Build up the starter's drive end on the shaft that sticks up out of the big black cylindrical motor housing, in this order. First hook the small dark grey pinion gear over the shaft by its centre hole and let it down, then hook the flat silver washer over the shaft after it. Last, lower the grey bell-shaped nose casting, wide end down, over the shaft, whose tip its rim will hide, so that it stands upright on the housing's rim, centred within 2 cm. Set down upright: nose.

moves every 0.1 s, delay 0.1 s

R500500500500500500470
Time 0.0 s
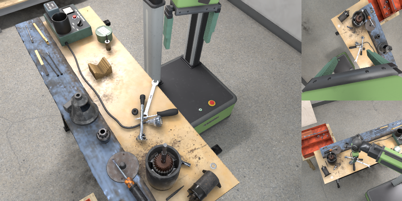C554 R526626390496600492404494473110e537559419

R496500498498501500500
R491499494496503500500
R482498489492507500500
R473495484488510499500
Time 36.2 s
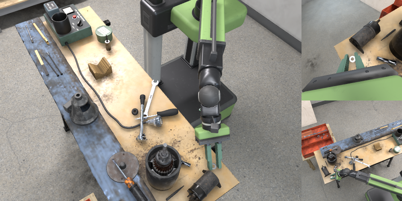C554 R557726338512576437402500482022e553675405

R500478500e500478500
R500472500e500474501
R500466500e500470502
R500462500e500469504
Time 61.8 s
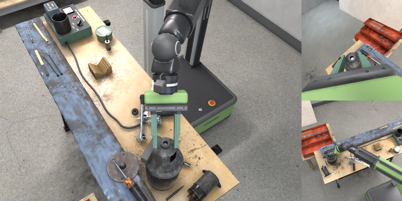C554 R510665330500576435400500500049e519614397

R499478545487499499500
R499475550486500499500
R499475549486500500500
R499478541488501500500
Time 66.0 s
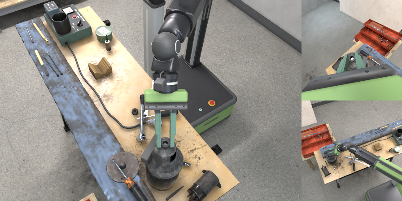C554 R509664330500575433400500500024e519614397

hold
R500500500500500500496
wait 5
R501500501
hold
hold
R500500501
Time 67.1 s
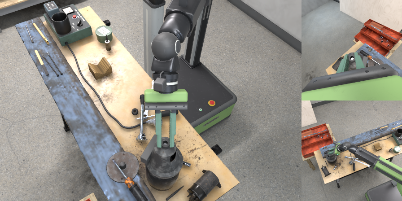C554 R510664330500575433400500500023e519614397

hold
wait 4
R500500500500500500490
hold
hold
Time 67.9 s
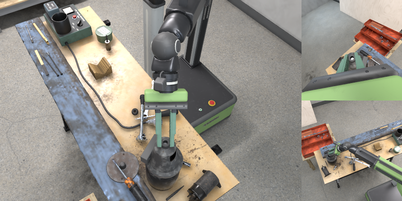C554 R510664330500575433400500500023e519614398

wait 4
R500498500
R500497500
hold
hold
hold
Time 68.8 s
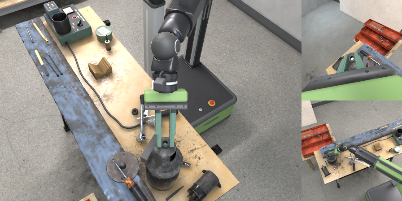C554 R510664330501575434400500500022e519614398

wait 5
R500501501
R500502501
hold
hold
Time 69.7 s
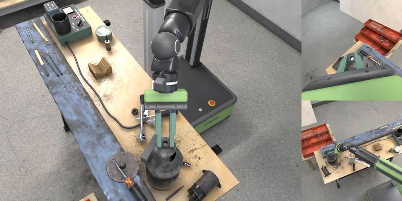C554 R510664330501575434400500500022e519614398

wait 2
R501501500500500501500
R500501500501500502500
R500502500
R500502500501500502500
hold
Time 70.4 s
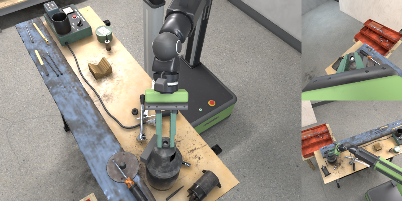C554 R510665330499575434400499500022e520614397

hold
hold
hold
hold
R500500499500500500500
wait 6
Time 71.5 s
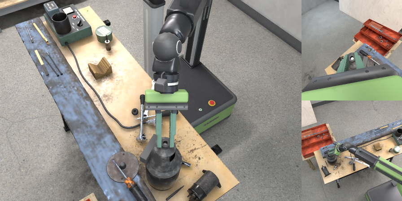C554 R510665330499575434400499500022e520614397

hold
R500500499500500500524
hold
R500500499
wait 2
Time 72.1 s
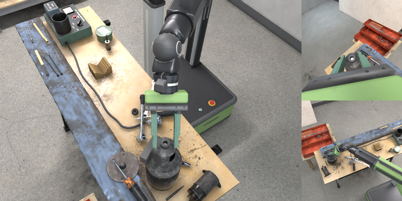C554 R509665330499575434400499500046e520615397

hold
R500497509498500500534
R500492520495499500500
R500485535491499499500
R499478546487499499500
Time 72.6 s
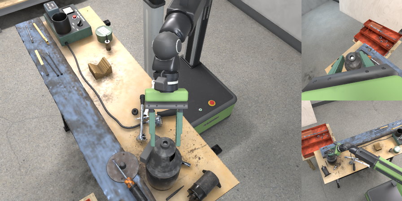C554 R510664331499574433400499500065e520614400

R499475550486500498500
R499475549486500499500
R499478541488501499500
R499483531491501500500
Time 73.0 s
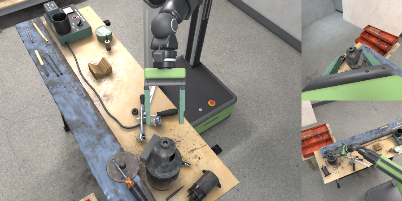C554 R509658346501564423400500499080e520614419

R499489519494501500500
R500494510
hold
hold
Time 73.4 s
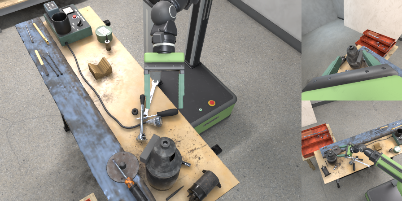C554 R509653354500558418400500500080e521614430

hold
hold
hold
hold
